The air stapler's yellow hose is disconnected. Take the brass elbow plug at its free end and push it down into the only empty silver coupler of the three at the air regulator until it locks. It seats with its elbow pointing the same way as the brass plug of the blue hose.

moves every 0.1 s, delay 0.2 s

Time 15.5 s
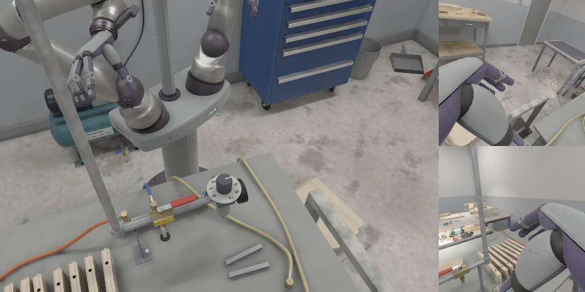C548 R437630410540565436445461426105t516488636i528615637m506616638r482616634 L509621492505565424400499493106t517512636i528385637m505384638r482384634

hold
Rm500498500
Rm500480500r501490502
Rm500458495r504459498
Rm500437476r506432479
Rm500443461r505434459
Rr503462465
Rr501484476
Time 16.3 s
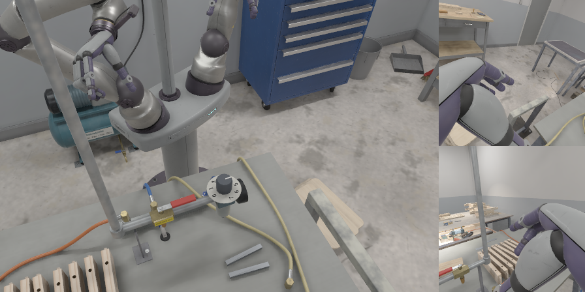C548 R437630410540565436445461426088t516488636i528615637m506570631r486572631 L509621492505565424400499493106t517512636i528385637m505384638r482384634

Rr500495488
Ri500499500r500497493
R509501497498498501500t500506501i499494501
R522503492496495504500t500511501i499489501
R533505487494492506500t500513501i499487501
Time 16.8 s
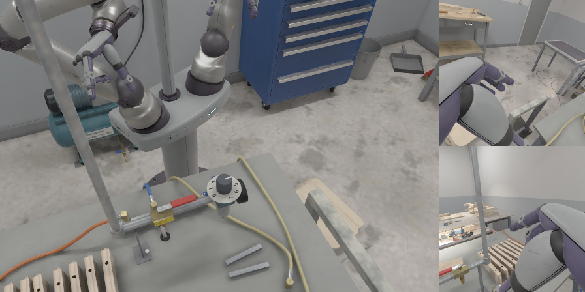C548 R437629410540565436445461426071t517488636i528614638m506536599r489531589 L509621492505565424400499493106t517512636i528385637m505384638r482384634

R541506483492490507500t500512500i499489500
R544507481492488507500t500511500i499490500
R546508479492487508500t500511500i499490500
R545508478492487507500t500512500i499490500
R545508477492486507500t500499500i500501500
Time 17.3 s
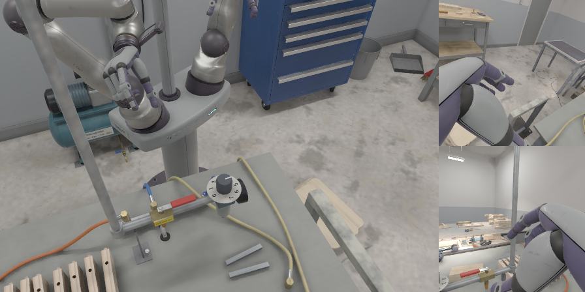C548 R456632403543562434462447425044t517506637i527597639m506536599r489531589 L509621492505565424400499493106t517512636i528385637m506384638r482384634

R544507475492486507500t500512499i499489499m500499497r500500497
R543507474492485507500t500501500i500497500m500500499r500500499
R542507474492485507500t500503500i500496500m500500501
R540507473492485507500r500500501
R540505472492485506500m500500501r500500501
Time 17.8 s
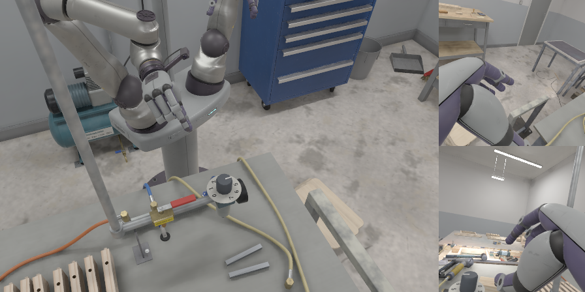C548 R480635390550560437490432427025t517518637i525584638m506536597r489531587 L509621492505565424400499493106t517512636i528385637m506384638r482384634

R538504471492485506500
R537504471492486507500
R536503471491486507500
R536504470491486507500
R536506469491486508500
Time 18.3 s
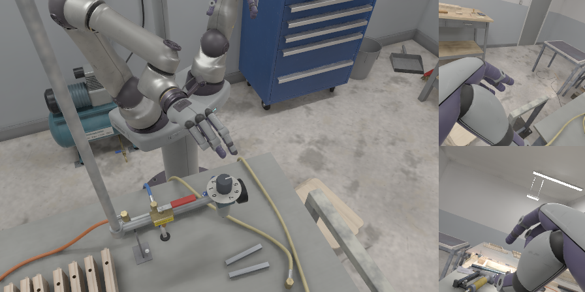C548 R504639373559559444522422441027t517517637i526585639m505536599r489530588 L509621492505565424400499493106t517512636i528385637m505384638r482384634

R536509470492487509500
R535514470493488510500
R534518469494490511500
R532522468496492514500
R527523469498495516500
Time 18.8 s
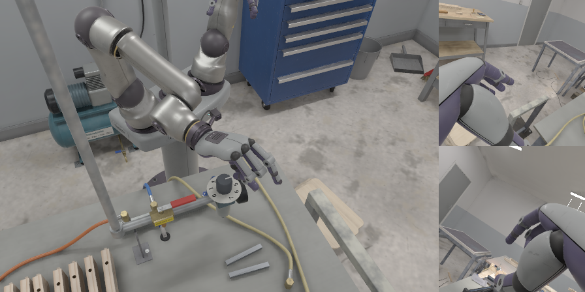C548 R524644356560563451549422461027t517517637i526585639m505536599r489530588 L509621492505565424400499493106t517512636i528385637m506384638r482384634

R521522472500498516500
R517521476502499516500
R514521481504500516500
R512522485504500517500
R511523488503499517500
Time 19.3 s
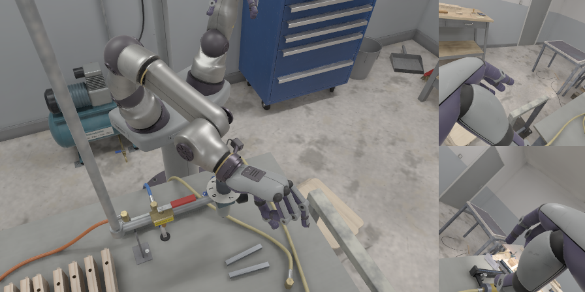C548 R535656343544577454571439465027t517517637i526585639m506536599r489530588 L509621492505565424400499493106t517512636i528385637m505384638r482384634

R510525490502500517500
R509528489500502518500
R507530488498504518500
R505531488496505517500
R504530489495505516500
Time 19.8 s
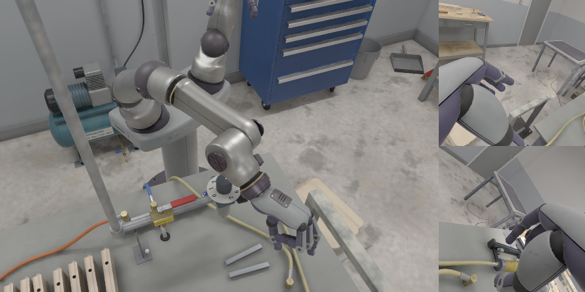C548 R540673336512590458587470461027t517517637i526585639m505536599r489530588 L509621492505565424400499493106t517512636i528385637m505384638r482384634

R504529490494505515500
R503526492494504513500
R501521494496503510500
R501513496497502506500
hold
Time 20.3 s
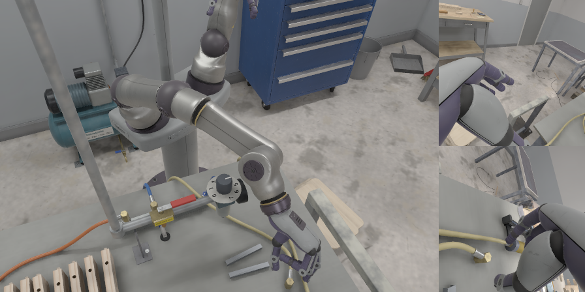C548 R540688330483585451589491455027t517517637i526585639m505536599r489530588 L509621492505565424400499493106t517512636i528385637m505384638r482384634

R500500500
R500500500500500500500
hold
Ri500498500
R501506500t500506500i499493500
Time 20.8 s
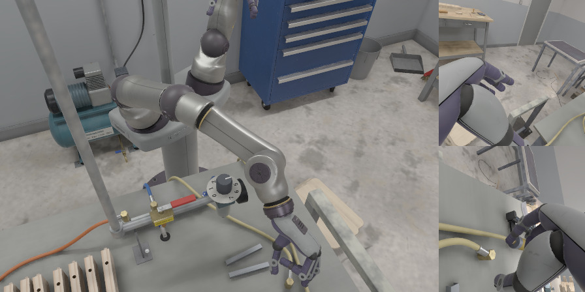C548 R540690329479584449588494453027t517517637i526585639m506536599r489530588 L509621492505565424400499493106t517512636i528385637m505384638r482384634

R504516499501499500500t500511500
R504521499502499502500i500493500
R503520499504500503500t500504500i500495500
R501513500t500504499i499493499m500500499
R501506500502500501500t501515496i499483495m500499496r500499496
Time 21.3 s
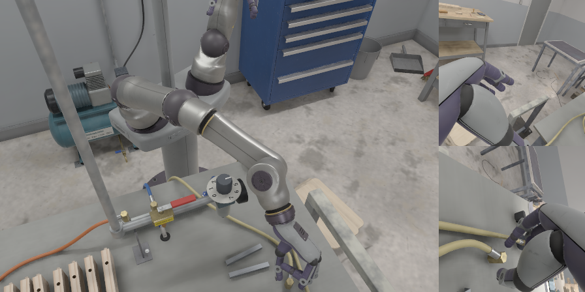C548 R541697329478584451589496454013t517527637i525577639m505536599r489530588 L509621492505565424400499493106t517512636i528385637m506384638r482384634

Rt500501500i500500499m500501500r500501500
Ri500505501m500501501r500500501
Rt499493502i501509503
Ri500503501m500500501r500500501
Rt500502500i500499500
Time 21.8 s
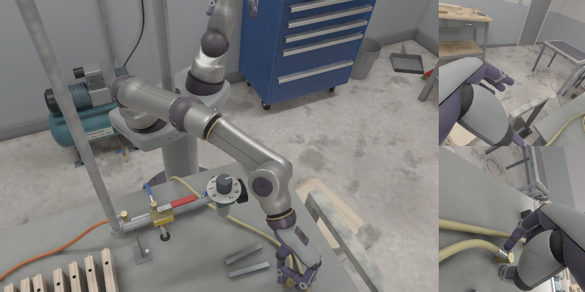C548 R542699329477585453589499454006t517531636i524571637m506537598r489531587 L509621492505565424400499493106t517512636i528385637m505384638r482384634

Rt500507500i499494500
hold
Rt500506500i500494500
Rt500505500i499494500
Rt500505500i499494500
Rt500503499i500497499
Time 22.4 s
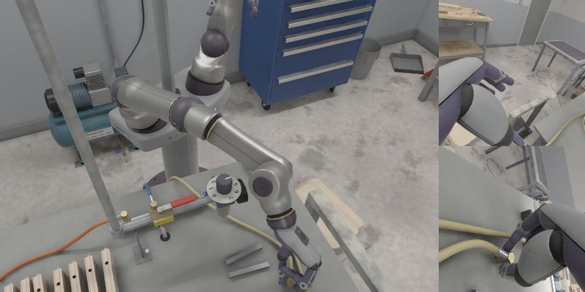C548 R542699329477585453589499454001t517535637i524568638m506537599r489531588 L509621492505565424400499493106t517512636i528385637m506384638r482384634

Rt501511496i499490496m500498497r500499497
Rt502519493i499483492m500498495r500498495
Rt502522492i498479491m500498495r500498495
Rm500498495r500499495
R500495501498500499500m500498495r500499495
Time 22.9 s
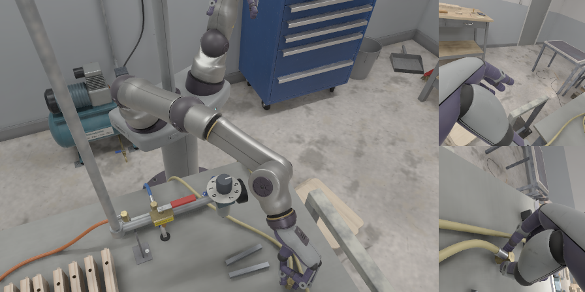C548 R542699329477585453589499454000t516538637i524565638m505536597r489530586 L509621492505565424400499493106t517512636i528385637m505384638r482384634

R499489501497500498500m500498495r500499495
R499484501497500498500m500498495r500499495
R500484500497500497500t504520493m500498495r500499495
R500489500m500498495r500499495
R499496500499500499500
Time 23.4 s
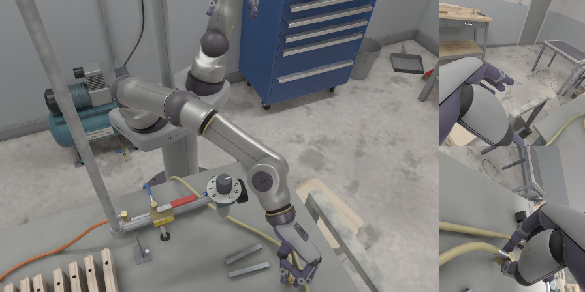C548 R541695329479584450589495454000t515538636i524564638m506536594r489528578 L509621492505565424400499493106t517512636i528385637m505384638r482384634

Rm500498495r500500497
hold
R500499500t504522492i498478490m500498495r500501498
R499491506501498499500t505523491i498477489m500498495
R497481513502495498500t505524491i498476489
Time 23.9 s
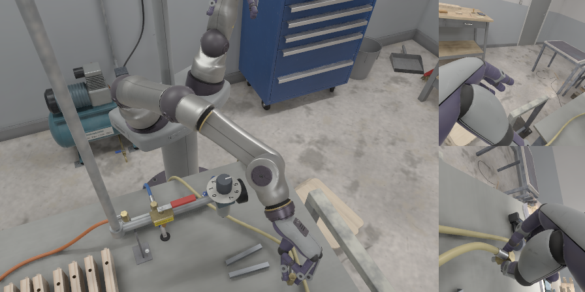C548 R542693329481584449588492454000t515538636i524564638m505535591r489527572 L509621492505565424400499493106t517512636i528385637m506384638r482384634

R495473522503492498500m500499495
R494472530504490498500
R492474536505490498500m500499495
R492480539505490499500m500499495
R492485542505490499500
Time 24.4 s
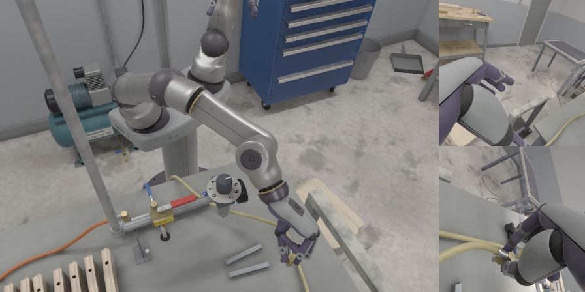C548 R540682338489586450593491464000t515539636i524564638m506534587r489528571 L509621492505565424400499493106t517512636i528385637m505384638r482384634

R490489544505490499500m500499495
R489492544505490500500
R489494543505491500500m500499496
R487495543505491500500
R484496542505491500500
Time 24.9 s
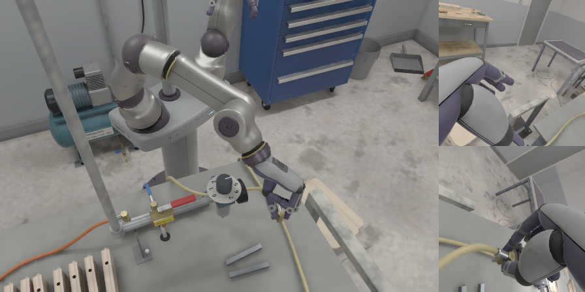C548 R536675359498589455598491480000t515539636i524564638m505533582r489528571 L509621492505565424400499493106t517512636i528385637m506384638r482384634

R480497540505492500500
R475498537504492500500
R469499533503493501500
R465501529503494501500
R461502524503495500500t507523491
